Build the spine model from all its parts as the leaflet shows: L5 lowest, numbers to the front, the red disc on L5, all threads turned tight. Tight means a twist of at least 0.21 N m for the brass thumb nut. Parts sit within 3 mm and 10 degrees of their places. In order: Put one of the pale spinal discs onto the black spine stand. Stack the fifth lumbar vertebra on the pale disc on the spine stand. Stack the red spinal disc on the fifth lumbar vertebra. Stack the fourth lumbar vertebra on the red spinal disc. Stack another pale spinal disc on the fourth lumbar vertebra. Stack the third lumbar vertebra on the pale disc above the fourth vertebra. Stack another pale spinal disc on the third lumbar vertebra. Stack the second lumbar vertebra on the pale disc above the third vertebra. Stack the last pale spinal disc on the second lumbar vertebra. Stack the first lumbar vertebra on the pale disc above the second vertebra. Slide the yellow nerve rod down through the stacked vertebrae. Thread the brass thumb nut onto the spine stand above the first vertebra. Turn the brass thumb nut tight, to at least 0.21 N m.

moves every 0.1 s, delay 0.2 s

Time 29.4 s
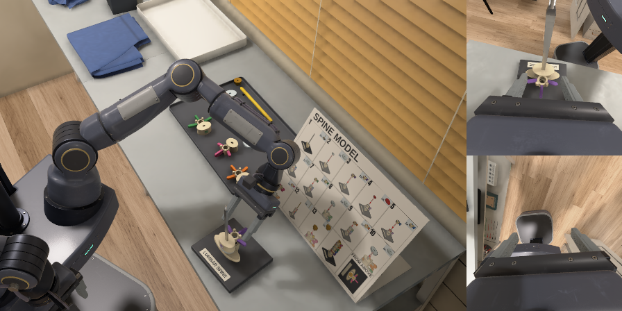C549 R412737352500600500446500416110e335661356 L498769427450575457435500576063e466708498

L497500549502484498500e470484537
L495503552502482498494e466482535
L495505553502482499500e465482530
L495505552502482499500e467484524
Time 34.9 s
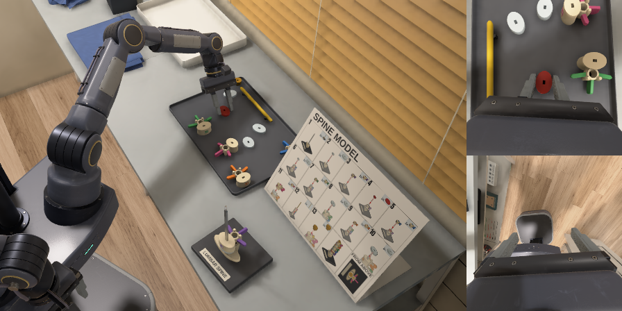C549 R412737352500600500446500416110e335661356 L490795555521587455409500458034e421709542

L498466474500499500500
L498467462500498500500e487464483
L498468455500498500500e487462479
L498470454499497500500
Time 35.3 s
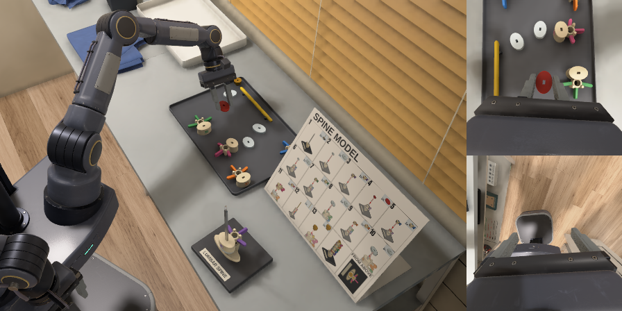C549 R412737352500600500446500416110e335661356 L490784548521587455410500457034e419700538

L498470451499497500500
L498472451500498500500
L498472452500498500500
L498473452499498500500
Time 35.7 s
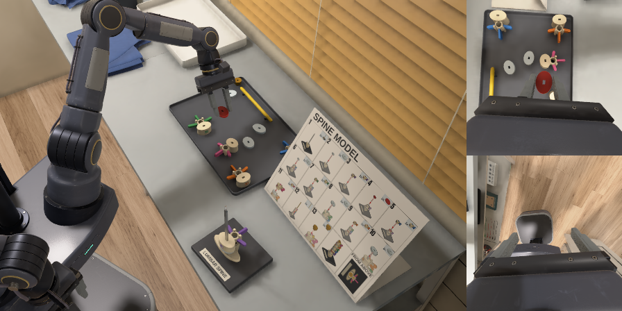C549 R412737352500600500446500416110e335661356 L489770525523587456412500453034e413680523

L498473451499498500500
L498473449500497499500
L497475450500497500500
L497476451499498500500
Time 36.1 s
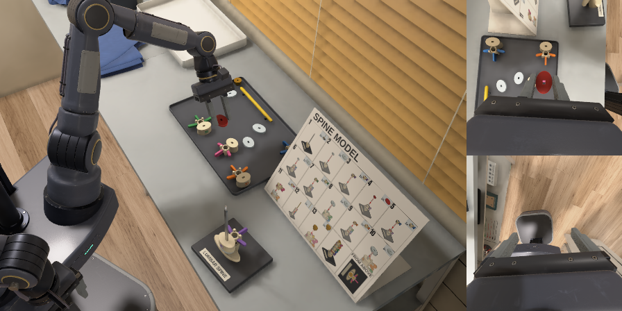C549 R412737352500600500446500416110e335661356 L489761507525587457413500450034e412671512

L498476450499498500500
L498476449500497500500e489485455
L498477448500497500500e486489459
L498478449e485492464
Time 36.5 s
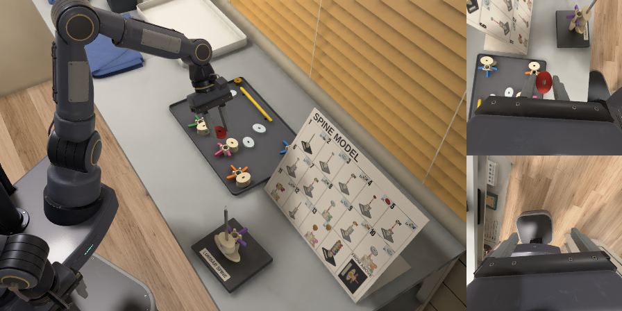C549 R412737352500600500446500416110e335661356 L488750483527587458416500446034e408659487

L498480448499498500500
L498481448500497500500
L498482448500497500500
L498483447499497499500e486498472
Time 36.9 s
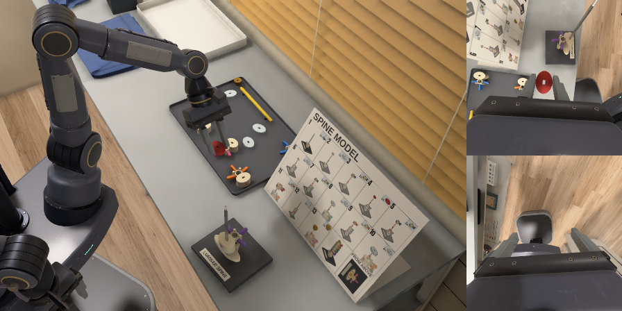C549 R412737352500600500446500416110e335661356 L487741461528587459418500443034e401657472

L497486447499497499500e488500472
L497488448500498500500e490501473
L498489453500498500500
L499491461
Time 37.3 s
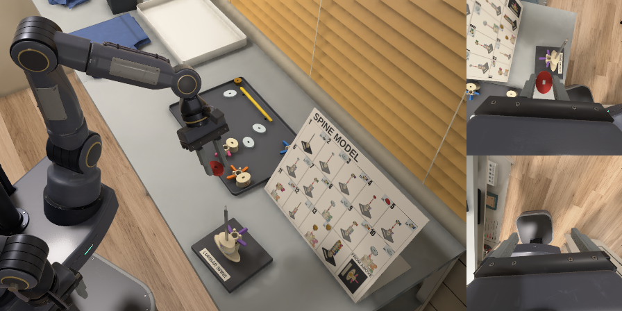C549 R412737352500600500446500416110e335661356 L486736442530587460420500440034e397656463

L499495476499499500500
L499497486499499500500
L499498494
L499498497
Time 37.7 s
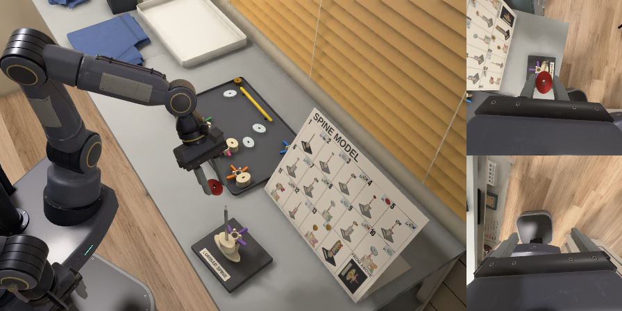C549 R411737352500600500446500416110e335661356 L486733427531587461422500438034e394657454

hold
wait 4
L499500502
hold
hold
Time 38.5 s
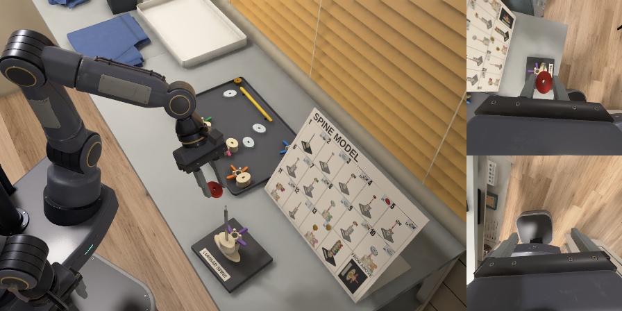C549 R411737352500600500446500416110e335661356 L486733426531587461422500438034e394657454

hold
Le500499507
Le502497520
Le504497531
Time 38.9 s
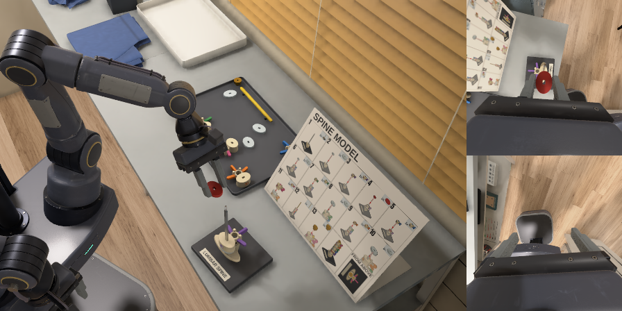C549 R411737352500600500446500416110e335661356 L486733426531587461422500438034e394657455

Le506497535
Le507499533
Le508500532
Le509502531
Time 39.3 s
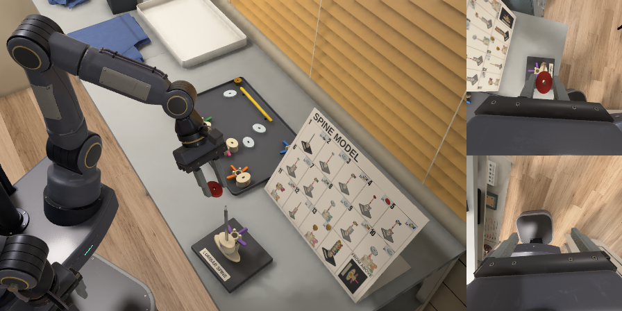C549 R411737352500600500446500416110e335661356 L486733426531587461422500438034e396656465

Le509503529
Le509504527
Le510505525
Le509505522
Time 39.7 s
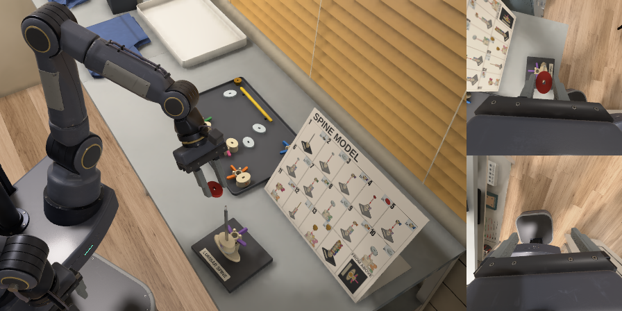C549 R412737352500600500446500416110e335661356 L486733426531587461421500438034e400657478

Le508504518
Le506504514
Le505503510
hold
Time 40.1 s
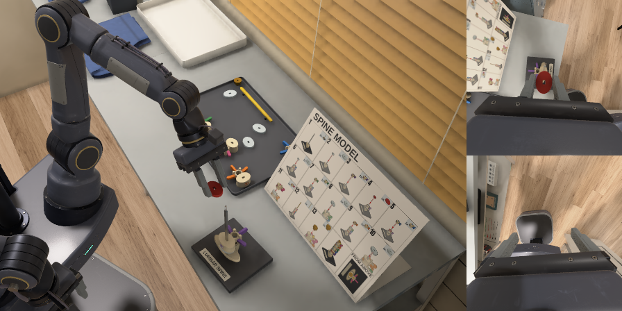C549 R412737352500600500446500416110e335661356 L486733426531587461422500438034e404659487

Le503502506
hold
hold
Le502501504
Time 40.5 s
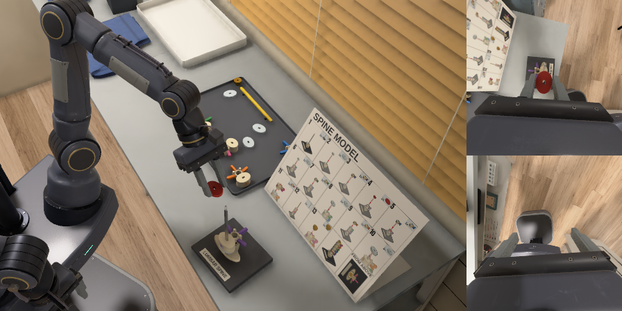C549 R412737352500600500446500416110e335661356 L486733426531587461421500438034e406660491

hold
hold
hold
Le502501503
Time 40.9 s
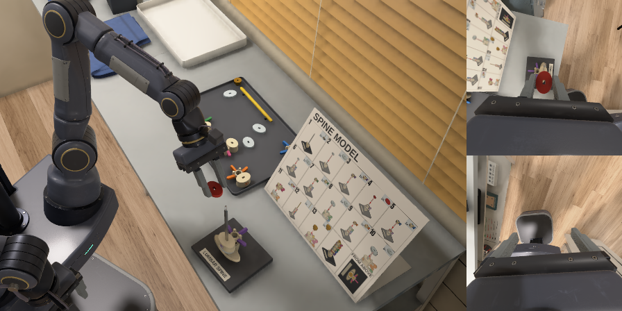C549 R412737352500600500446500416110e335661356 L486733426531587461422500438034e406661492

hold
hold
L499500501
hold
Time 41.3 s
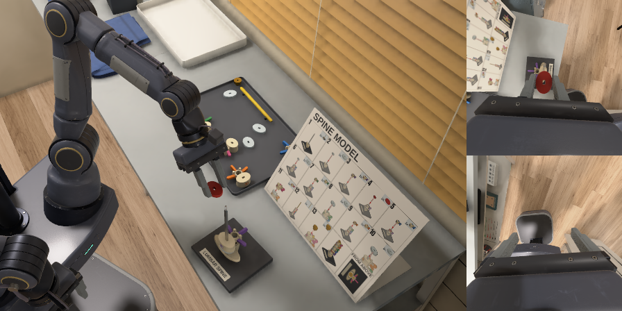C549 R412737352500600500446500416110e335661356 L486733426531587461421500438034e407661493

Le501502504
hold
hold
L501499497
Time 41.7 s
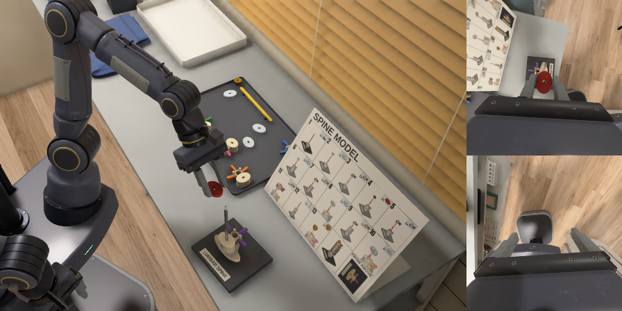C549 R412737352500600500446500416110e335661356 L486733426531587461422500438034e407661493

L504500495
L507499489
L510499486
L511499485e515499488
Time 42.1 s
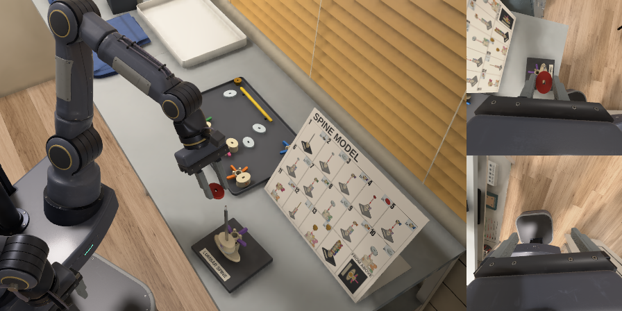C549 R412737352500600500446500416110e335661356 L488733424531587461422500438034e410661492

L510500486
L506501489500500499500
L504504496
L500505499
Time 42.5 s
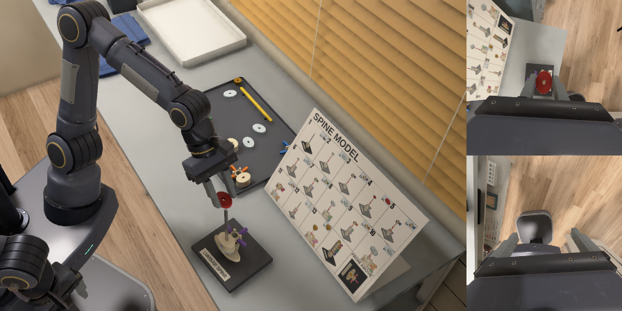C549 R412737352500600500446500416110e335661356 L492734418531587461422500438034e415661488

L499505500
L499506501
L499507501
L499509500
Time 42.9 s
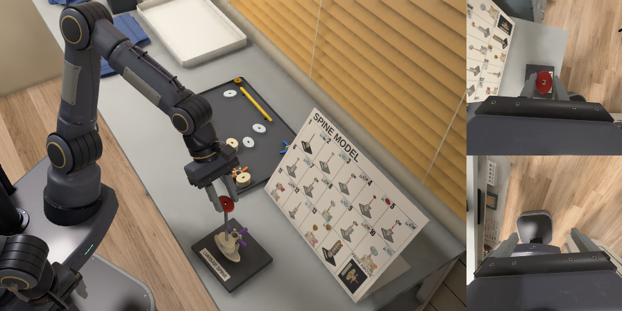C549 R411737352500600500446500416110e335661356 L493736417531587461422500438034e416661487

L499512500
L499514500
L499517501
L499523501
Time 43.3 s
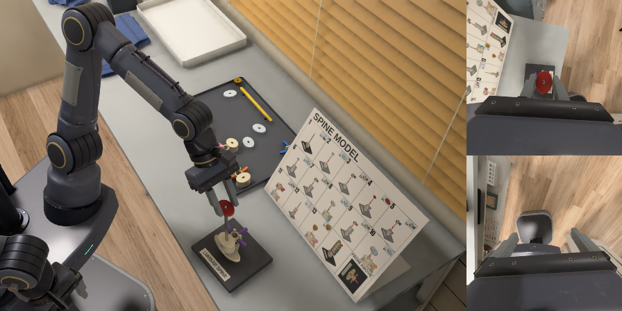C549 R412737352500600500446500416110e335661356 L493740417531587461422500438034e417662486

L499528500
L499535500
L499538501
L499538501
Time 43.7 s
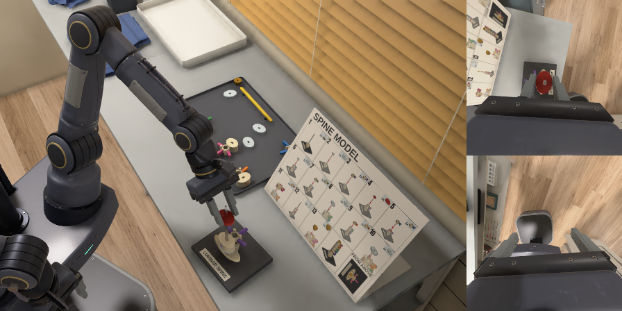C549 R411737352500600500446500416110e335661356 L493753417531587461422500438034e422663483

L499538501
L499530501
L499522501
L499514500
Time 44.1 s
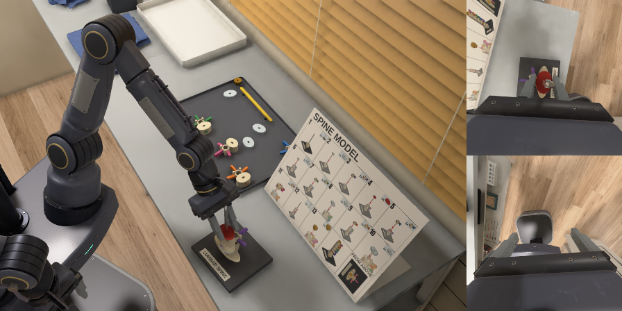C549 R412737352500600500446500416110e335661356 L493768417531587461422500438034e429665479

L499510500500500500516
hold
L499501501
hold
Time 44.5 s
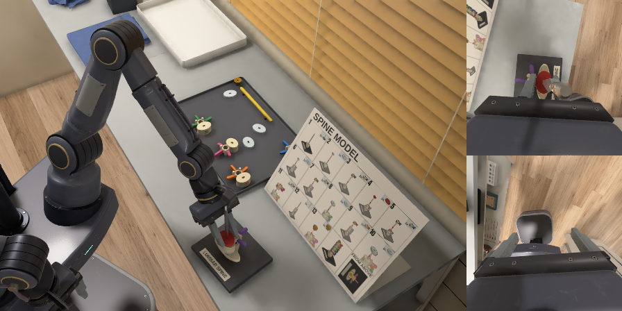C549 R412737352500600500446500416110e335661356 L493774417531587461422500438035e433667477

hold
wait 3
L500499499
hold
hold
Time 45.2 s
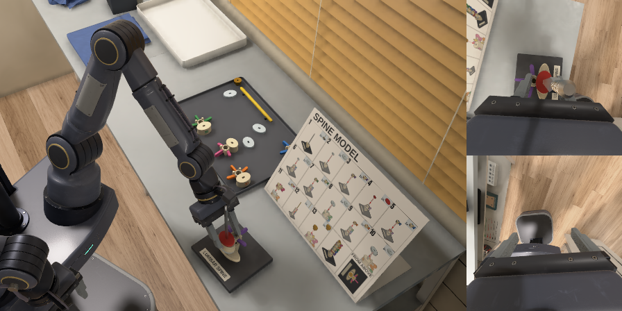C549 R412737352500600500446500416110e335661356 L493774418531587461422500438050e434667477

hold
L497495502
L495489505
L492480509
L489473513500500500518
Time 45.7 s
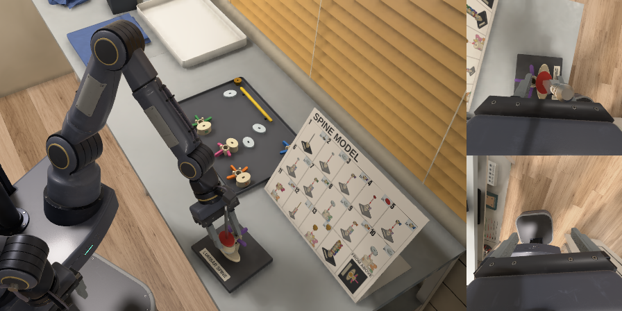C549 R412737352500600500446500416110e335661356 L492773418531587461422500438050e432666478

L488467516
L488464519
L488462523500501500500
L488461527
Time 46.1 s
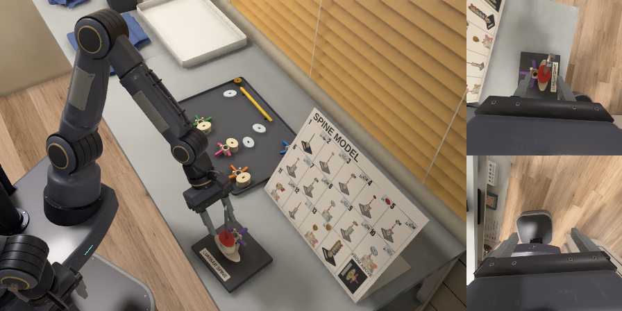C549 R411737352500600500446500416110e335661356 L488761423531587461422500438064e419662486

L491461533500501500500
L495463538
L502469542500502501500
L509475546
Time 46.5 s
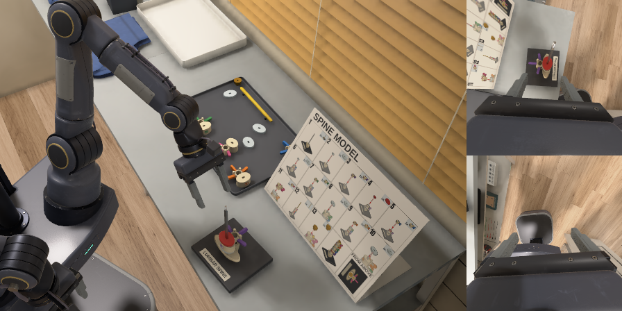C549 R411737352500600500446500416110e335661356 L484745436531586460421500439068e403661496

L518486548500502500500
L524496547
L528506544501501500500
L531512542501501500500
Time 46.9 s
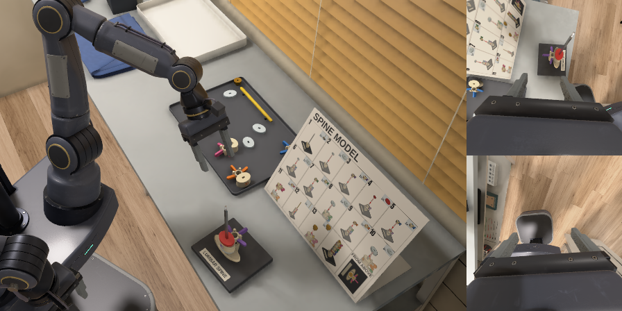C549 R411737352500600500446500416110e335661356 L490736455530586459419500441068e401661496

L533518539500501500500
L534522536500501500500
L535525534
L534526531500501499500
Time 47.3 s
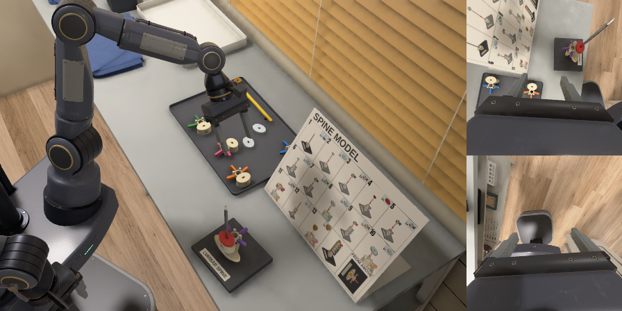C549 R412737352500600500446500416110e335661356 L503742472528587459418499442068e417662490

L534529531
L533530528
L534532527
L534533526500501499500
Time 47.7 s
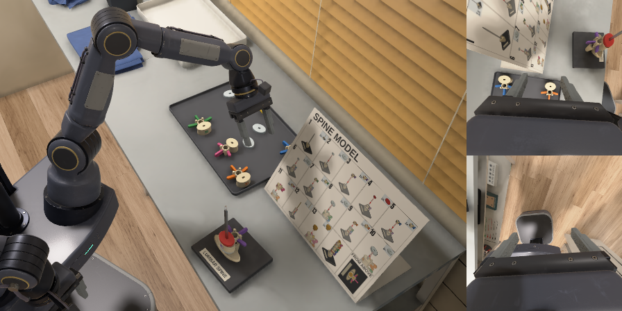C549 R412737352500600500446500416110e335661356 L518754485528587458418499443068e437671487

L533532525
L533534524
L534534523501500500500
L532534522
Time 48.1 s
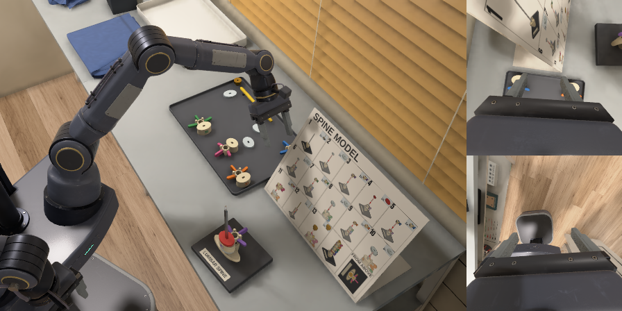C549 R412737352500600500446500416110e335661356 L531766495528586458417500444068e451682489

L525532517500500499500
L516530512
L508520505
L502512501
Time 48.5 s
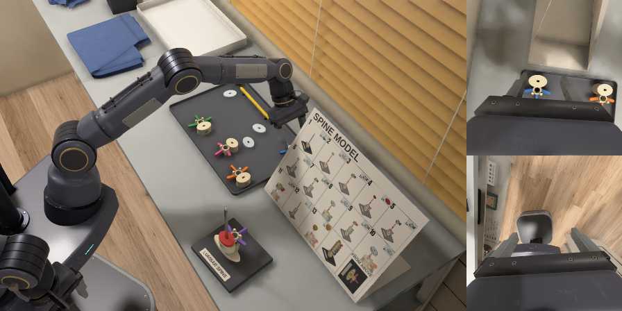C549 R412737352500600500446500416110e335661356 L545783505527587458416499445068e465705495

L500505500
L499503500
hold
hold
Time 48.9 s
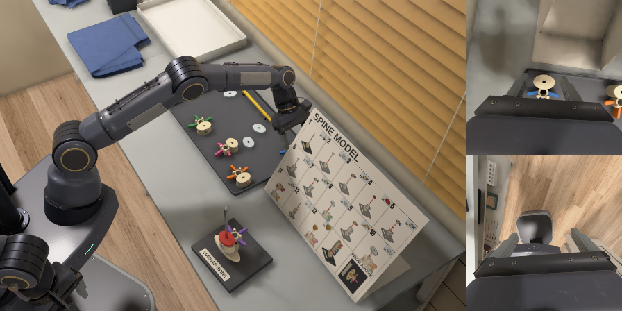C549 R412737352500600500446500416110e335661356 L547788506528586458417500445068e466708496

hold
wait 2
L498498499
hold
hold
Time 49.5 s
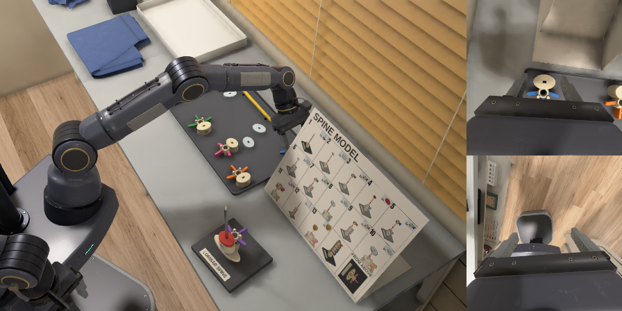C549 R412737352500600500446500416110e335661356 L547789506528586458417500445068e466708496

hold
L499503499500501500500
L498508498
L498515498500501500500
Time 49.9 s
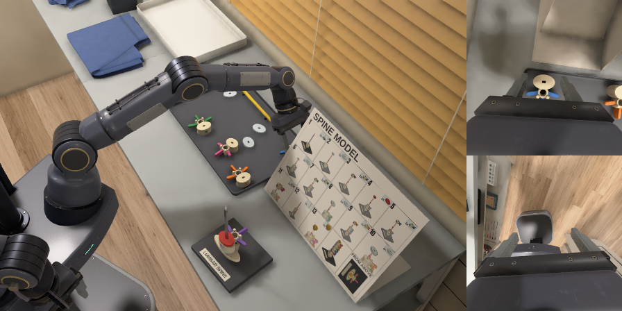C549 R412737352500600500446500416110e335661356 L547788505528586458417500445068e466708496

L498518499
L499515500
L499509500
L499504500
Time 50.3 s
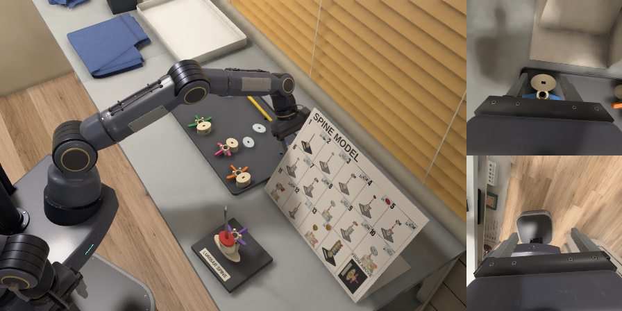C549 R412737352500600500446500416110e335661356 L546795505527587458416500446068e468711496

hold
hold
hold
L499499499500500500494
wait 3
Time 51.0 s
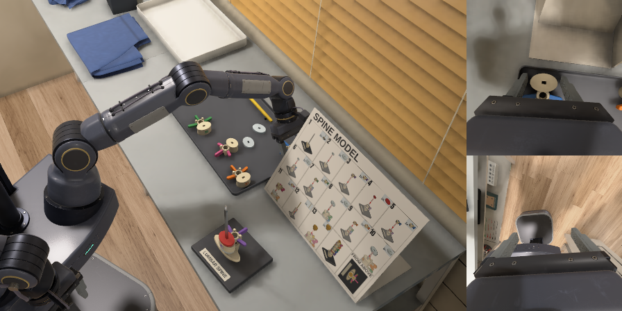C549 R412737352500600500446500416110e335661356 L547797505527587458416500446068e468713496

L499499500500500500494
hold
L498499500500500500494
L498498500
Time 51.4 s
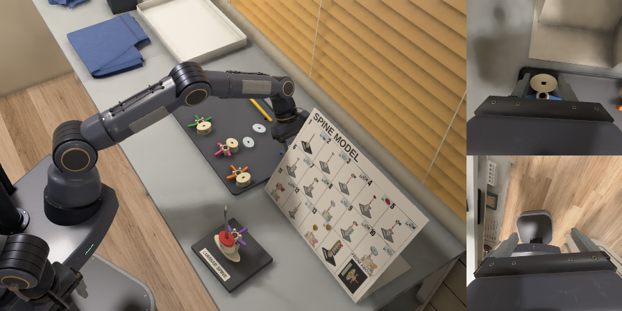C549 R412737352500600500446500416110e335661356 L547797505527587458416500446056e468713496

L499498500500500500494
hold
hold
hold
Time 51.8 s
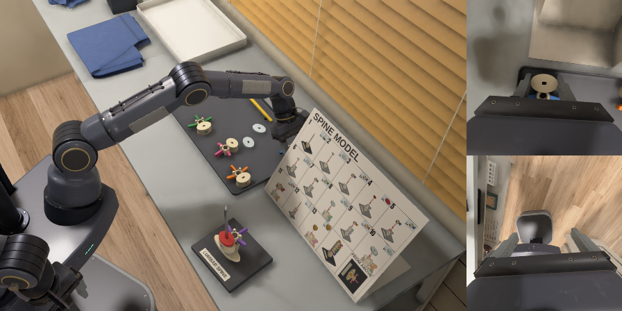C549 R412737352500600500446500416110e335661356 L546797505527587458416500446051e468713496

L499496500
L499491499
L496482498500501499500
L492472496500502499500
L483466491500504500500
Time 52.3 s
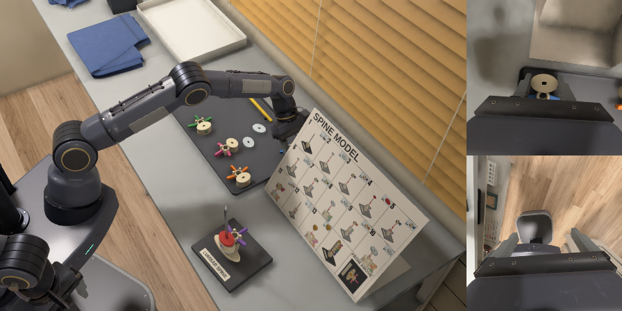C549 R412737352500600500446500416110e335661356 L547796505527587458416499446051e468712496

L472464484501506501500
L464466478500508500500
L460467476500510500500
L458468475500510501500
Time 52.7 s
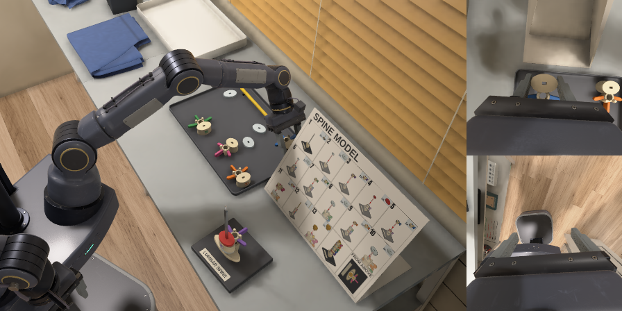C549 R412737352500600500446500416110e335661356 L540784501525587457413500450051e462699494

L457468475500510501500
L458468474500511500500
L458468473500512500500
L459468473500512501500
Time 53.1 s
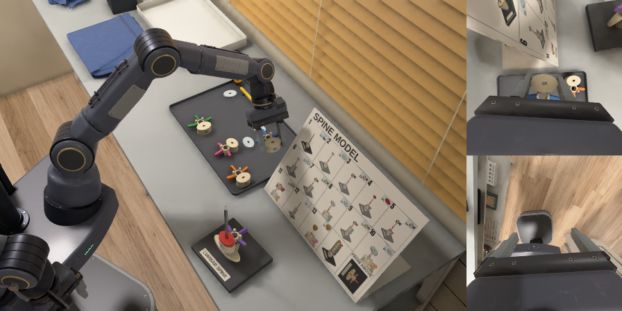C549 R412737352500600500446500416110e335661356 L524771491519587454407500462051e450682490

L460468472500513501500
L461469471500513501500
L462469470500513500500
L463468468499514500500
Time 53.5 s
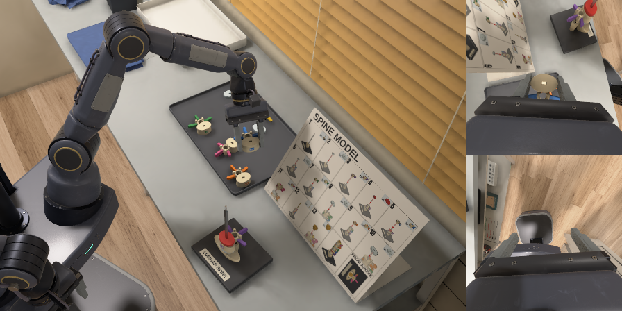C549 R412737352500600500446500416110e335661356 L507758480511587452402500479051e434669489

L464468466499516501500
L466469464500518501500
L469470463500519501500
L473471459500522500500
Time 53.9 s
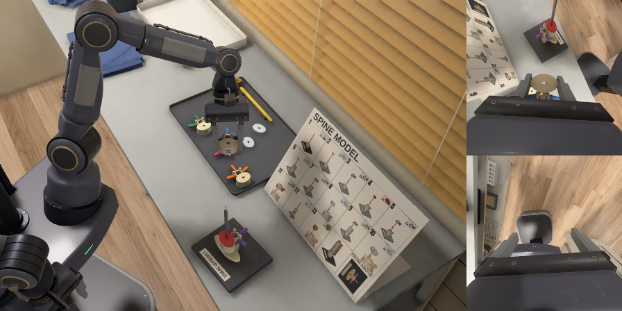C549 R411737352500600500446500416110e335661356 L490743465499587450400500502051e417662490

L480473456500524500500
L491479455500526500500
L503485452500528501500
L516493456500528501500
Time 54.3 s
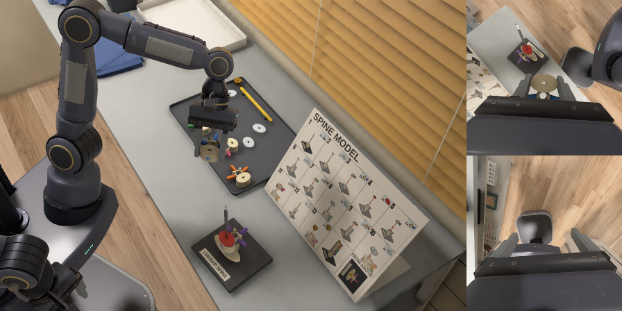C549 R411737352500600500446500416110e335661356 L481733450486587453404500529051e414662490

L528500460499526500500
L531505468499522500500
L528507477499517500500
L521506485499511499500
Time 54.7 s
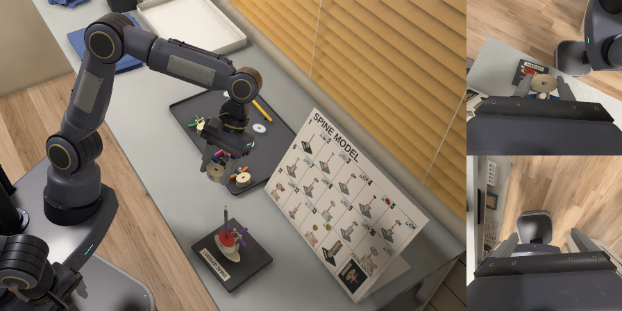C549 R412737352500600500446500416110e335661356 L488730430466587464426499568051e438669476

L513504491500507499500
L506501495
L503500498500501500500
hold
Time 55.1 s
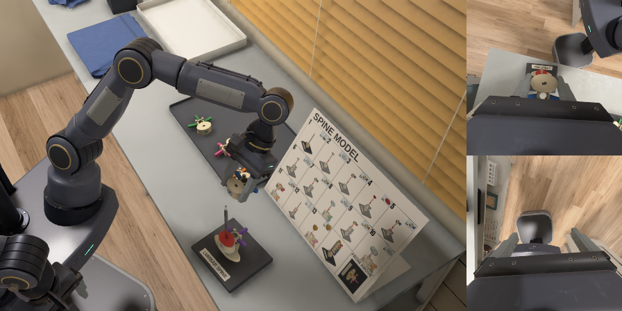C549 R412737352500600500446500416110e335661356 L496733424461587469437500578051e446674470

hold
L499499500
hold
hold
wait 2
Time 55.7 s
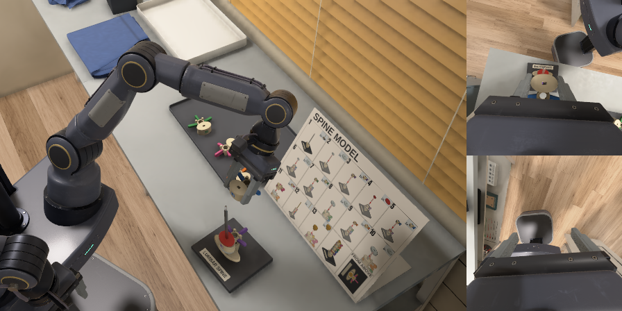C549 R412737352500600500446500416110e335661356 L497733423460587469438500579051e447675469

hold
L499500501
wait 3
L494499497
L489499493500501500500
L484499489
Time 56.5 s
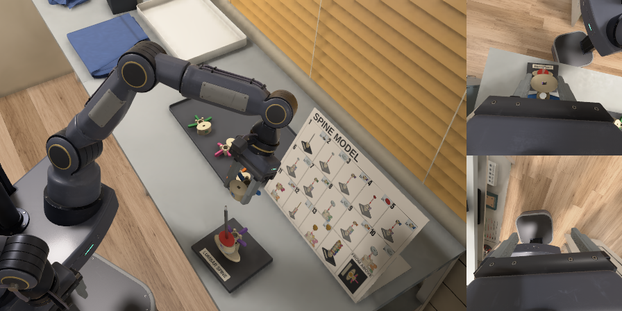C549 R412737352500600500446500416110e335661356 L497733423460587469438500579051e447675469

L482500487
L485501489
L491503494
L496505498
